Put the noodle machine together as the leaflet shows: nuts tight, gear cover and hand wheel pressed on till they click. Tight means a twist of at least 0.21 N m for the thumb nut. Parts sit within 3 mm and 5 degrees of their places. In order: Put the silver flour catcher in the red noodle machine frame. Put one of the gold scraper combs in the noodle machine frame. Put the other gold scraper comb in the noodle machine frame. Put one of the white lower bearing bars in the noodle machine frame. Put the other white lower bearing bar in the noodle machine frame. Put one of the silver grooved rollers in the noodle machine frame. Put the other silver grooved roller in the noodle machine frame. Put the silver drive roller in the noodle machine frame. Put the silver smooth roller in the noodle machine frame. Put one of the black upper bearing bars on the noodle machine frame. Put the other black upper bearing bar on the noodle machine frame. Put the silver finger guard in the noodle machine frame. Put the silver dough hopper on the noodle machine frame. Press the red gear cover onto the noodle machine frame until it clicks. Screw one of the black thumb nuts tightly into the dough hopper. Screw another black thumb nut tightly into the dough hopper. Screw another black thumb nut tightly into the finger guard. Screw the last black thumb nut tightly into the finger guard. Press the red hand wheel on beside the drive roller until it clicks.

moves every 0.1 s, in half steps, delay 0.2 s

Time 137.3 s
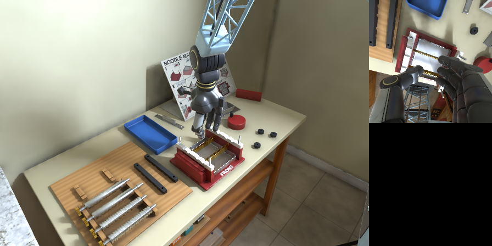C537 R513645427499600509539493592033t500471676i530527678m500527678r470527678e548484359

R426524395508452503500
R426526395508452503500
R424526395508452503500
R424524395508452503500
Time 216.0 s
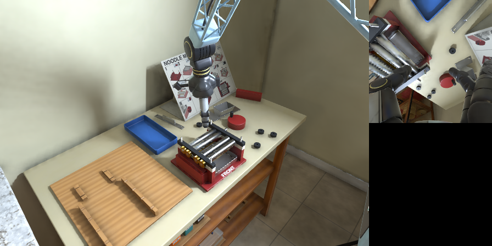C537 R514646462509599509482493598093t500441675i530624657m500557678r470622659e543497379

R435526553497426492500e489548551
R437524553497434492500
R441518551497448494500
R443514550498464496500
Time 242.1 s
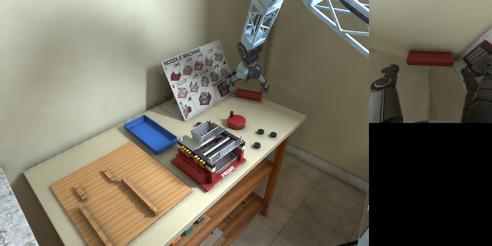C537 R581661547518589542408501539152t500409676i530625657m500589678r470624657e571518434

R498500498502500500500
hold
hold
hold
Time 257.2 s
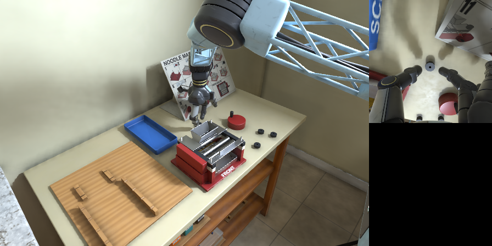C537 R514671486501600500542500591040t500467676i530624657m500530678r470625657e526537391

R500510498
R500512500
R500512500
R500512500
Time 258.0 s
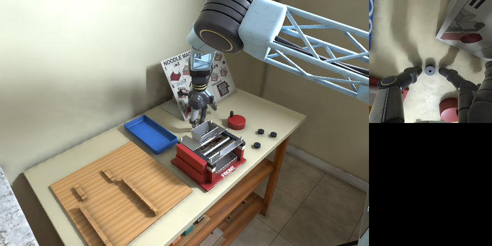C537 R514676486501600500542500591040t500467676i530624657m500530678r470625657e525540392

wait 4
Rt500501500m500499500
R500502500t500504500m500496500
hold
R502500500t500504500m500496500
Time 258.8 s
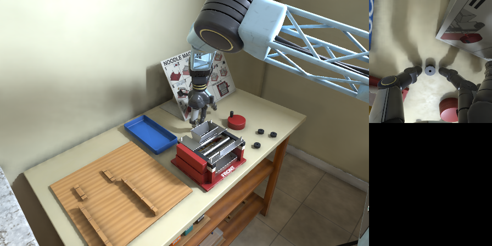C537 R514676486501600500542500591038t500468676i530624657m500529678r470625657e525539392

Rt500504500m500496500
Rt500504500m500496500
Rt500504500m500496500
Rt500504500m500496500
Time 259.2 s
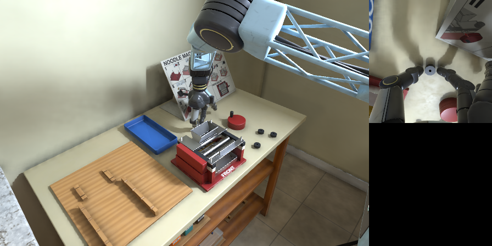C537 R514676486501600500542500591029t500472676i530624657m500524678r470625657e525539392

Rt500504500m500496500
Rt500499500m500501500
R500498500t500502499i500499501m500495498r500498502
R500492500t500506498i500496503m500490497r500495505
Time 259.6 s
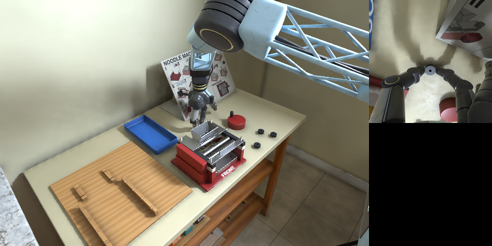C537 R514676486501600500542500591025t500474676i530624657m500522678r470625657e525539392

R500478500t500508498i500493506m500487496r500493506
R498462496500498500500i500492506r500493506
R495448487500494500500t500509497i500492506r500492506
R491438471500488500500i500492506r500492506
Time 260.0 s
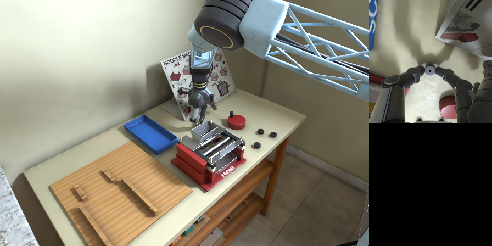C537 R514672485501600500541500591022t500475675i530618662m500520677r470618662e526536391

R484436447500478500500i500492505m500488496r500492506e500442448
R476436428500470500500t500508498i500492505r500492505e501438434
R471438415500464498500i500492505r500492505e504434425
R470438407500460498500e510430423
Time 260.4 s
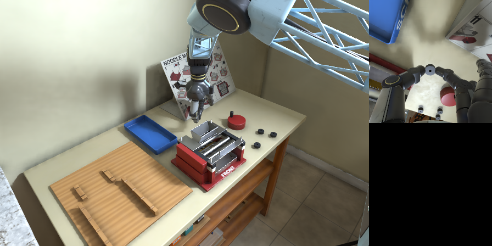C537 R511658475500600501527500596022t500475675i530609668m500521677r470609669e527523381

R469438403498458498500i500494504r500494504e514430422
R469438401498458498500i500493504r500495503e520434423
R469438403498460498500i500493504e524436425
R470440405498460498500i500493503r500499500e527440429
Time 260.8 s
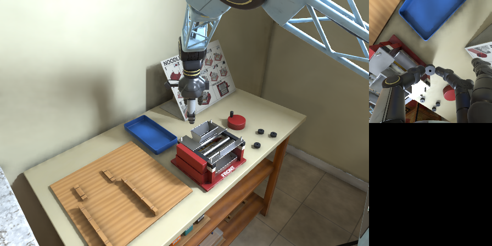C537 R504645455500600501498499600022t500475676i530601673m500521677r470602674e530508364

R470448409498460498500e527448435
R473462416498464498500r500499500e524458445
R479488434498472500500r500497501e514478462
R485514453498482500500e502496480
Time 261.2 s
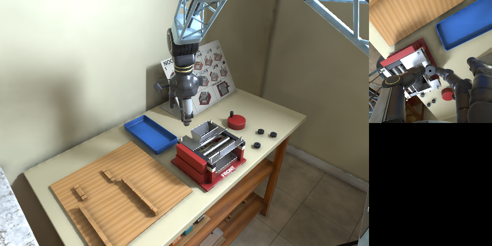C537 R498634436500600501470499595022t500475676i530594676m500521677r470600674e536496350

R491536475498490498500r500497501
R495542492r500497501
R500534498
R500518500
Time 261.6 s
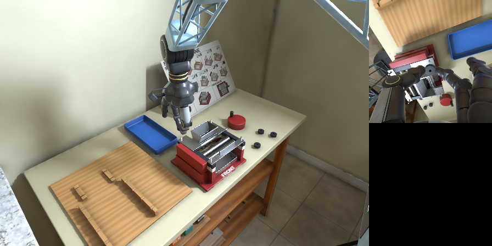C537 R495640429501600500461500592022t500475676i530594676m500521677r470596676e534498348

R500506500
hold
hold
hold
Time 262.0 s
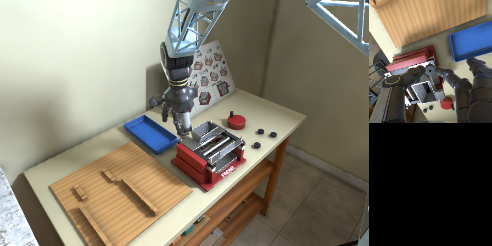C537 R495642429501600500461501592022t500475676i530594676m500521677r470595676e534499349

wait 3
R502502500500500502500
R502506500
R502510500500498502500
R502510500500498502500
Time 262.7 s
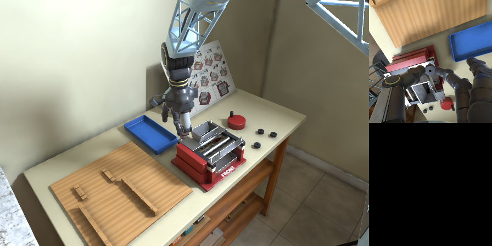C537 R496643429500600500461500592022t500475676i530594676m500521677r470595676e534499349

R502508500500500502500
R500506500
R500508500
R500512500
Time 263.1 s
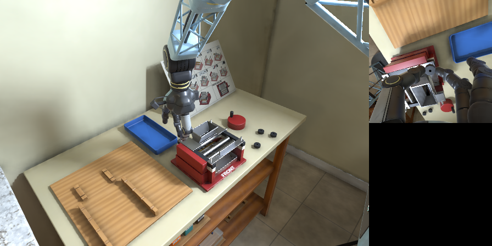C537 R496645429499600500460500592022t500475676i530594676m500521677r470595676e534499350

R502512500
R502512500
R500512500
R500510500
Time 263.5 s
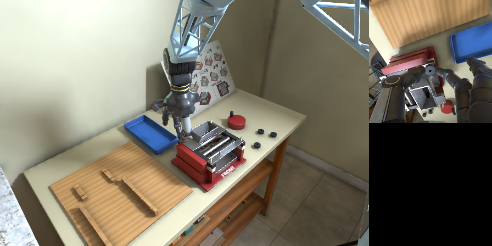C537 R496647429499600500461500592022t500475676i530594676m500521677r470595676e533500351

R500506500
hold
hold
R500504500t500504499m500494498
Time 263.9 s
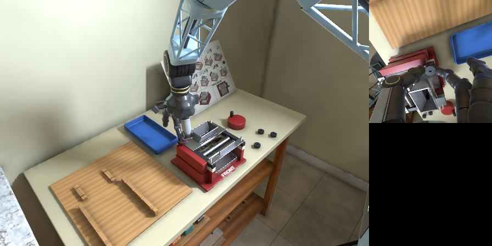C537 R496649429499600500460500592022t500476676i530594676m500521677r470595676e532501351

Rt500499500m500499500
Rm500501500
R500502500t500499500
Rt500499500m500501500
R498498498t500499500i500502499m500501500r500502499
R485496494t500495500i500504498m500505500r500504498
R472496485502500498500i500516491m500506500r500515492e489514475
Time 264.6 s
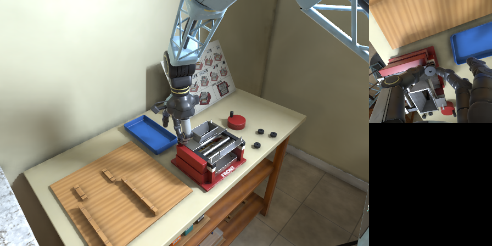C537 R496649429499600500461500592026t500474676i530594676m500523678r470595676e532501351

R479498470i500520489r500520488e490510465
R498498462i500516490m500502500r500519488
R545498491i500514490r500515489
R576498530i500510493
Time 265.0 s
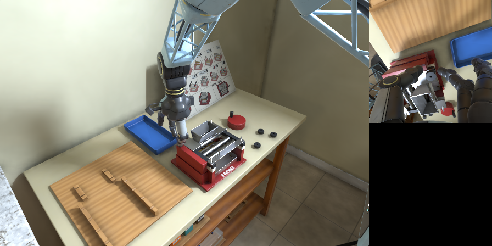C537 R492648425500600501460499592035t500470676i530611667m500528678r470611667e531502345

R555502562i500507495r500506495
R499500566i500504497m500490498r500504497
R439500529m500497500e475538507
R417502479e473538471
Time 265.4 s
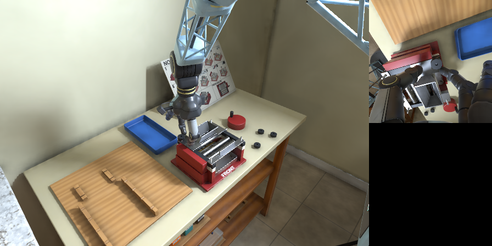C537 R501648432499600501460499592037t500469676i530623659m500530678r470623658e533500354

R445498439
R503502437t500509499
R562500475t500504500
R585498521t500501500
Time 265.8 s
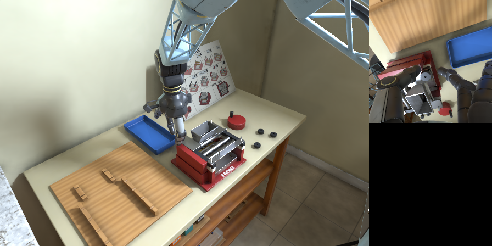C537 R490649426500600500460500592038t500467676i530625657m500528678r470625657e531503346

R553502559e504496542
R497500565m500491498e486524538
R438500527m500498499e475538509
R417502481e475534476
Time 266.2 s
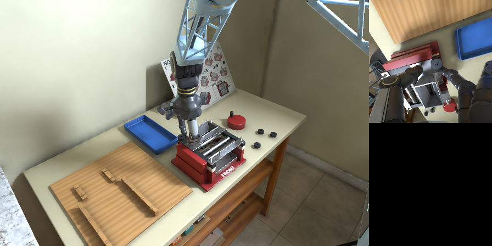C537 R502648430499600501460499592037t500469676i530624657m500530679r470625657e534499351

R446498443
R503500437t500509498
R563498471t500504499
R585498521t500501500e522468522
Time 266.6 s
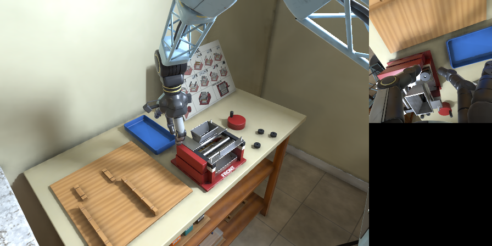C537 R490649426500600500460500592038t500467676i530624657m500528678r470625657e531503346

R553502561
R495502565m500490498
R438500527m500497500
R417502479m500499500
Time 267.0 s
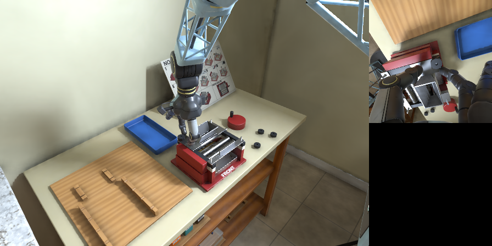C537 R501648432499600501460499592037t500469676i530624657m500530678r470625657e533501353

R445498441t500505499e491508451
R503502437t500509498m500501500e507484449
R561498471t500503499
R585496521t500501500
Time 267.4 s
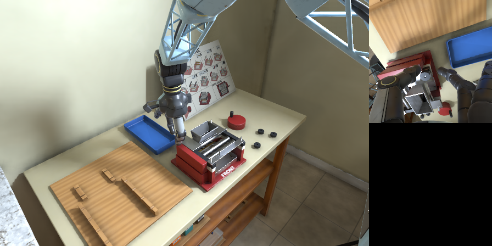C537 R490648428500600500460500592038t500466676i530624657m500528678r470625657e530504349

R553502561m500495499
R497502565m500490498
R438500527m500497500e475538507
R417500479m500499500e473538471
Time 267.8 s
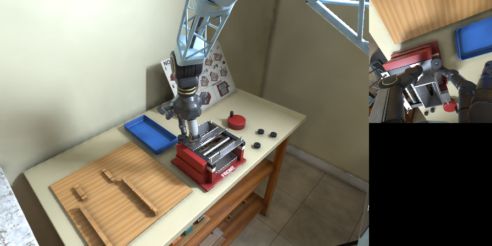C537 R502648430499600501460499592039t500469676i530624657m500531678r470625657e534499351

R445498441
R503502437t500508498
R562498473t500503499
R585496521t500501500
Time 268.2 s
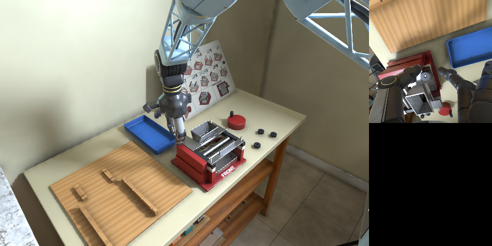C537 R490649426500600500460500592037t500468676i530624657m500528678r470625657e531503346

R553502561
R497502565m500490498e486526540
R438500527m500497499e472540505
R417502479m500499500e473536473
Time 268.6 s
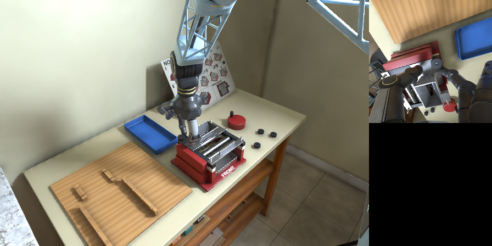C537 R501648432499600501460499592037t500469676i530624657m500530678r470625657e533501353

R446498443
R503502437t500508498
R562498473t500503499
R585496521
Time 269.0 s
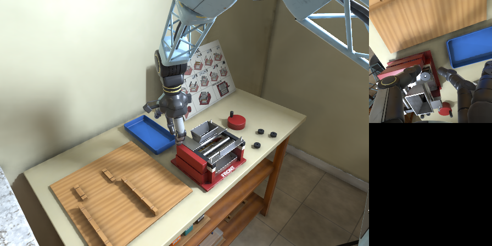C537 R490649426500600500460500592037t500468676i530624657m500528678r470625657e531503346

R553502561
R497502565m500490498e486526540
R438500527m500497499e472540505
R417500481m500499500e473536475
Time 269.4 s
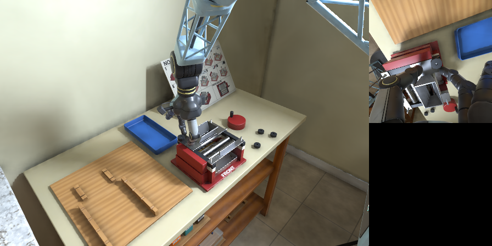C537 R502648430499600501460499592038t500469676i530624657m500531679r470625657e534499352

R446498464m500501500e490512467
R495502470t500508499
R516500484
R509496493t500501500
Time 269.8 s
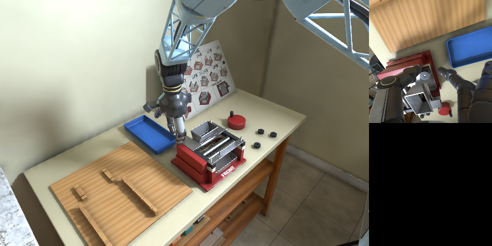C537 R490649429501600501460500592037t500468676i530624657m500528678r470625657e530504348

hold
hold
R504500481
R511502467
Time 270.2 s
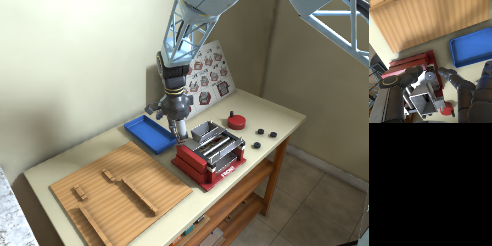C537 R491648427500600501460499592036t500470676i530624657m500529678r470625657e531503348

R545502487
R573500526
R555500562e503498544
R499500566m500489498
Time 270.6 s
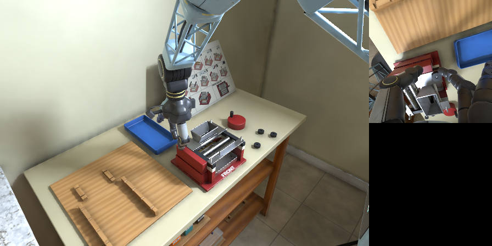C537 R496648425499600501460498592045t500470676i530624657m500538680r470625657e534499349

R437500527m500497500
R417502481m500499500
R446496443
R503502437t500509498e509484451
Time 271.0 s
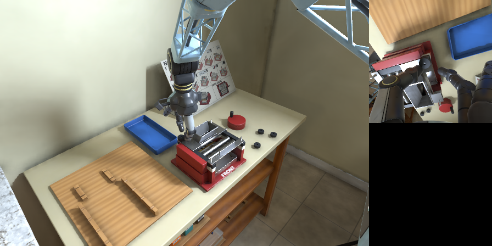C537 R495649433500600500460501592043t500462677i530624657m500528678r470625657e530504352

R561500471t500503499
R585498521t500501500
R553500561
R497500567m500490498
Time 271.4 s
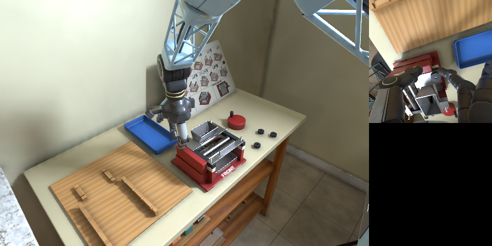C537 R496648425499600501460498592045t500469676i530624657m500538680r470625657e533499348

R438498527m500497499e475538509
R417502479m500499500e473536471
R445498441
R503502437t500509498
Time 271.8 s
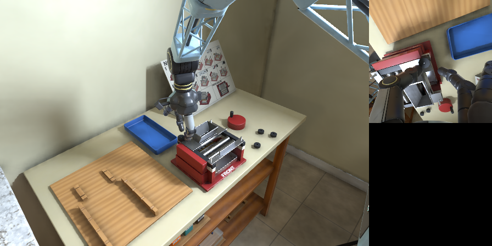C537 R495649433500600500460501592043t500462677i530624657m500528678r470625657e530505351

R563498473t500503499
R585498521
R553502561e505498544
R495500565m500490498
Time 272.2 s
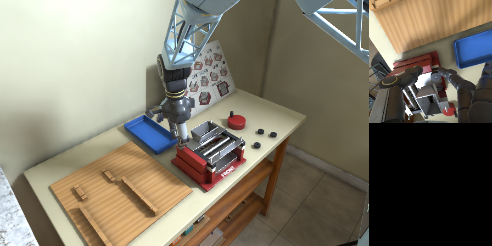C537 R497648425499600501460498592045t500470676i530624657m500538680r470625657e534499349

R438498527m500497499
R417502481m500499500
R446500443m500501500
R503504435t500508499e507484451
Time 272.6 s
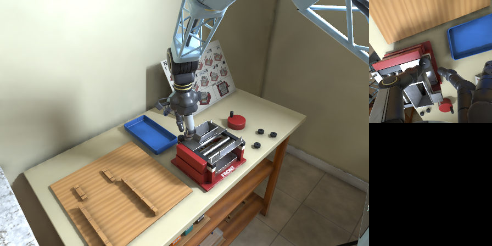C537 R495648433500600500460500592042t500462677i530624657m500528678r470625657e530504352

R561498471t500503500e520468482
R585496521e522470522
R553502563
R497502567m500490498
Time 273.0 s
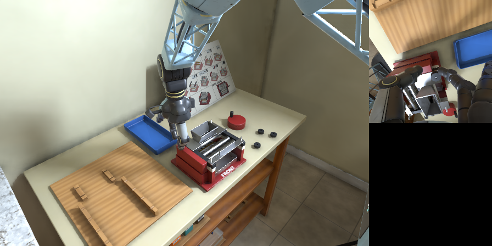C537 R496648425499600501460498592045t500469676i530624657m500538680r470625657e533500348

R438498527m500497500
R417500479m500499500
R445498441e491508451
R503502437t500509498
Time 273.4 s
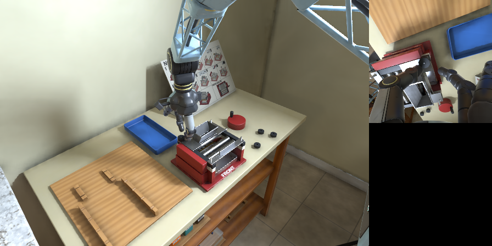C537 R495649433500600500460501592043t500462677i530624657m500528678r470625657e530504352

R561500471t500503499
R585496521
R553502561
R497502565m500490498e486526540
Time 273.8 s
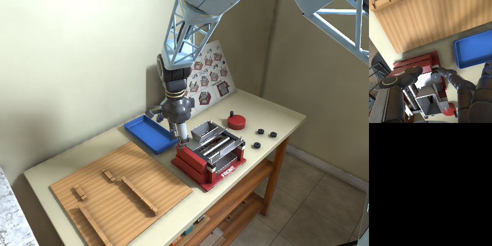C537 R496648425499600501460498592045t500470676i530624657m500538680r470625657e534499349

R438500527m500497499
R417502479m500499500
R445498441
R499500436t500509499
